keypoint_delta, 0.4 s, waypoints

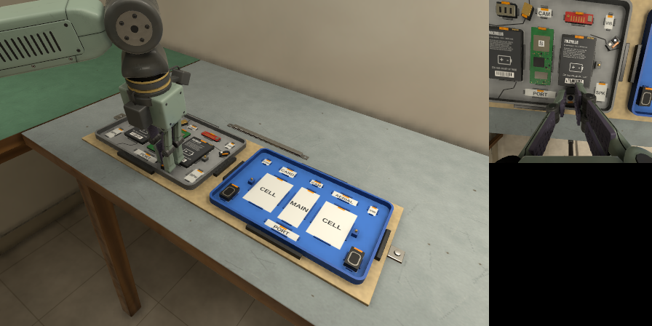R -117 355 455, 7 99 12, 88 0 -47, 14. Camera 381, 4 62 78, 100 -7 0

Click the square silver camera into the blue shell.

R503479501514500493488500504
